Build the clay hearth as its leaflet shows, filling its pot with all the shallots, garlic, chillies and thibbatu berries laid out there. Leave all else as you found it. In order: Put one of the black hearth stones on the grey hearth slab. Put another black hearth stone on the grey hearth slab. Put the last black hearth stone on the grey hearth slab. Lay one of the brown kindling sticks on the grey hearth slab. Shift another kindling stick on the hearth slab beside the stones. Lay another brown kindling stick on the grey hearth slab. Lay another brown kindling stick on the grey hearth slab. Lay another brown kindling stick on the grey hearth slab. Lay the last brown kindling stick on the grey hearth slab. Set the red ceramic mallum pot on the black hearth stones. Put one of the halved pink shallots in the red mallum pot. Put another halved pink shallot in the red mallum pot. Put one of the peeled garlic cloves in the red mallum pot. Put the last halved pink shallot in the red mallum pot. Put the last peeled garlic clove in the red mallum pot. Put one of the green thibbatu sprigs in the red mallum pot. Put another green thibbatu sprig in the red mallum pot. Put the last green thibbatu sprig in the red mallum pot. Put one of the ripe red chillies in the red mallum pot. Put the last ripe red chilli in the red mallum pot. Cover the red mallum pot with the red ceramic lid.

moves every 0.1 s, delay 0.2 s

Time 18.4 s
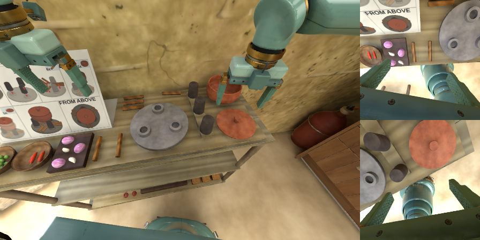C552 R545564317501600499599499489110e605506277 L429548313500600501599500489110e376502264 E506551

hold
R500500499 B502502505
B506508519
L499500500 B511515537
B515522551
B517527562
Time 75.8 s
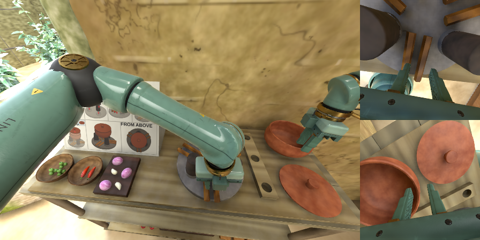C542 R609591317496599489466488407029e630529253 L528600288513599499598487489046e454522304 E505541

R500511500 L436499512500510504500
L436499511501510504500
L437499511501510504500
L437499512501510504500
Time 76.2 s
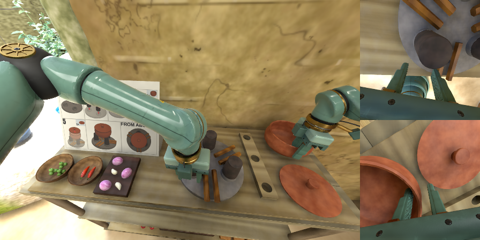C542 R608601317496599488466488407029e630533254 L506597293510599498597490476046e432519304 E505541

L436500512501510504500
L436500512501510504500
L439500512501509504500
L444499511501509504500
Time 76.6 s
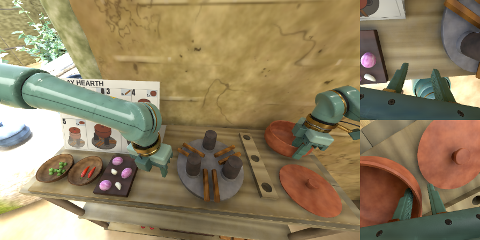C542 R608601317496599489466488407029e630533254 L480596299506600499593494463046e407520298 E505541

L455500508500507503500
L468500506500505503500
R500500500 L483500503
hold
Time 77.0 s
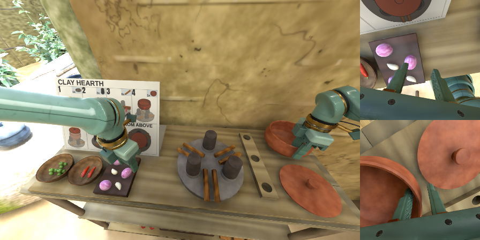C542 R608601317496599489466488407029e630533254 L459596303502600500588498452046e388524285 E505541

hold
hold
R500499499500500501470
hold
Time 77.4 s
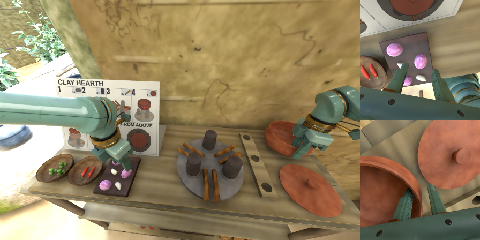C542 R608601317496599489466488407029e630533254 L453596304500600500586500450046e386524283 E505541

R500500499500500500500
hold
hold
hold
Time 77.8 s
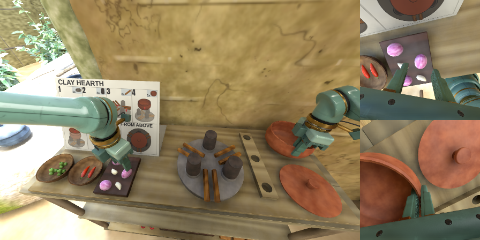C542 R608601317495599490466489407006e631533254 L453596304500600500586500450046e386524283 E505541

R495493497498498500500
R488484494498495500500
R474476492500489500500
R462470490503483500500
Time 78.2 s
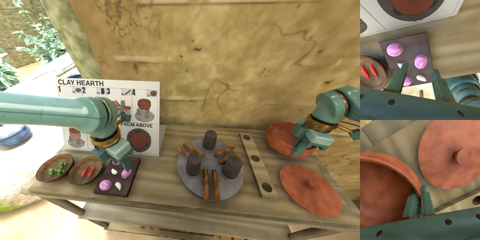C542 R608600316496599489467488406005e631533254 L453596304500600500586500450046e386524283 E505541

R453467486503479500500e497483502
R449468485503477500500e494481506
R447469484503476500500
R446470484503476500500
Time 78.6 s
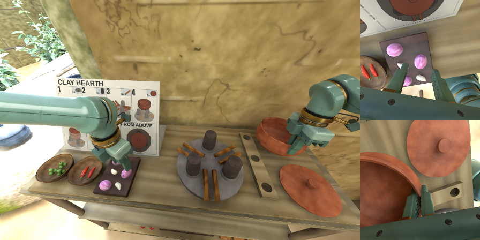C542 R594590312498599487488487402005e629528255 L453596304500600500586500450046e386524283 E505541

R446471483503476500500
R446471483503476501500
R444472483503475502500
R444477483503475502500
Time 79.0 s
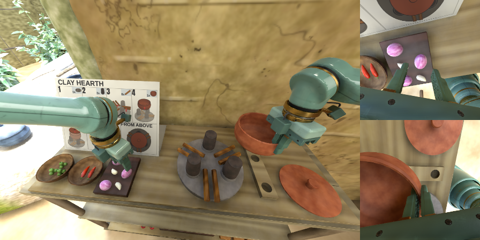C542 R572579305503599489522489403005e624521261 L453597304500600500586500450046e386524283 E505541

R450488485503478501500
R459499487503482501500
R473508492502489502500
R486512496502494502500
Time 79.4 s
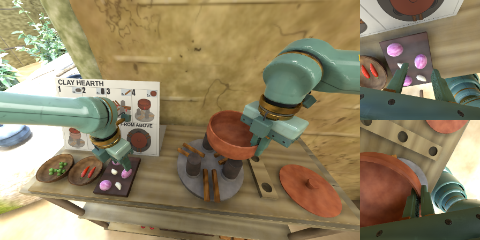C542 R551572298505600492554490417005e614515271 L453597304500600500586500450046e386524283 E505541

R494512499
R498511498501499501522
R499506499
hold
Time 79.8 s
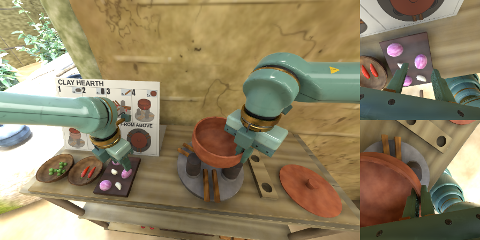C542 R543576296505600494564492423005e609516276 L453597304500600500586500450046e386524283 E505541

hold
hold
hold
R501489499 L501513500
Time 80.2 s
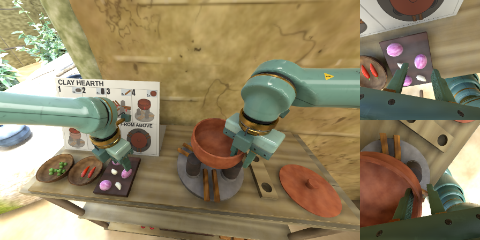C542 R543578296505600494564493423027e609518277 L453597304500600500586500450046e386524283 E505541

R504477499500502500520 L501526500
R511465499500505500500 L501531499500501499500
R519463498501509501500 L501526499
R533479496501515501500 L500516499501500500500
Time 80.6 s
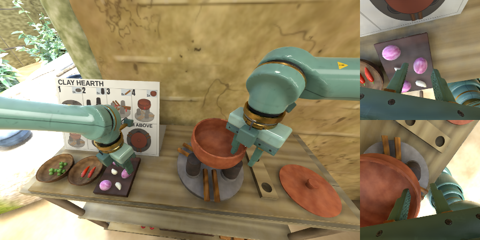C542 R544574296504600494563493423039e610515275 L453602304500600500586500450046e387527285 E505541

R545501495501520501500
R553519495501523500500
R556528496501525500500
R556532495501526500500
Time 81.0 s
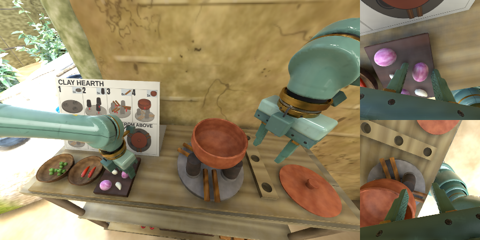C542 R556566295502600495546495412047e620514264 L453609304500600500586500449046e387531286 E505541

R556532494501525500500
R557532494501525499500
R557532495502526499500
R556532495502525499500
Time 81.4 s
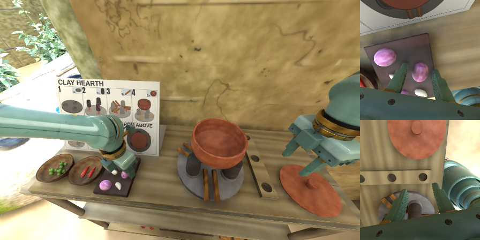C542 R579578293499600497512497401047e633525246 L453609304500600500586500449046e387531286 E505541

R552530495501523499500
R541523496501518498500
R529516497501513498500
R515508498501507499500
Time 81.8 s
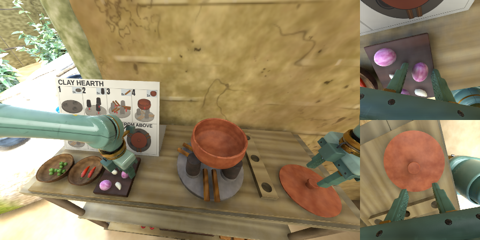C542 R604592291498600499474499404047e638535228 L453609304500600500586500449046e387531286 E505541

R506503499
hold
hold
L500500500500500500480
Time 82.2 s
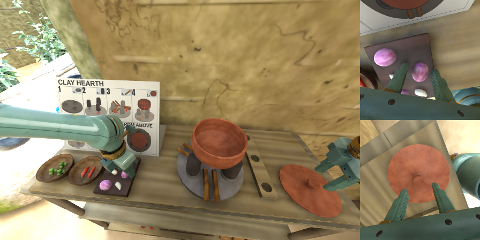C542 R609595290499600500465500406047e639537223 L453609304500600500586500449046e387531286 E505541

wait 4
L500499499500500500495
hold
hold
hold
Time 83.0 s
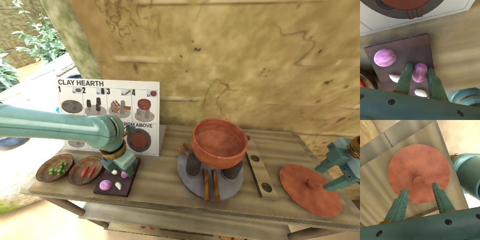C542 R609595290499600500465500406047e639537223 L453609304500600500586500449029e387531286 E505541

L504488500
L510476501
L525464501
L540458501
L550457501
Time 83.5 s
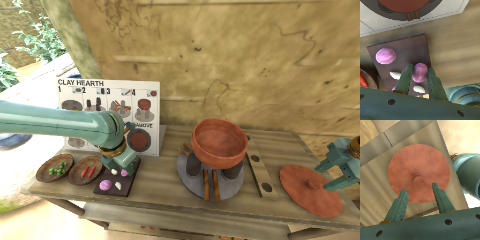C542 R609595290499600500465500406047e639537223 L455605304500600500586500449029e388529286 E505541

L554458501
L556458502
L556458502
L556457501
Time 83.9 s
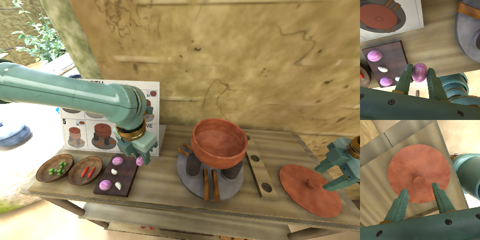C542 R609595290499600500465500406047e639537223 L474587305499600500586501449029e405515295 E505541

L556459501
L557464501
L557472502
L550492502
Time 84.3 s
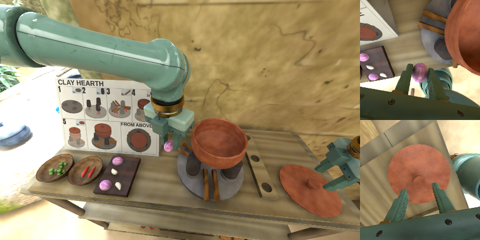C542 R609595290500600500465500406047e639537224 L495572305500600500586500449029e427502297 E505541

L538515501501500499500
L525538501
L516551501
L509546501
